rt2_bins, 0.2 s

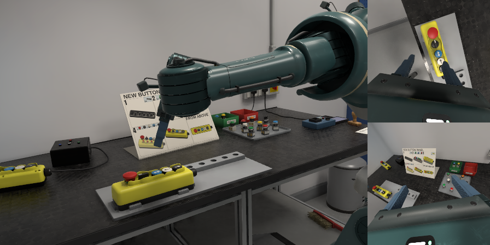R 428 -273 435, 82 35 -44, 39 -92 -1, 110. L 422 407 206, 21 26 -94, 76 -65 0, 69. Base. Camera -307 857 459, 78 -58 -24, -60 -79 -7

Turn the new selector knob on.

1 128 128 128 128 128 128 0 128 128 128 128 128 128 94 128 128 128
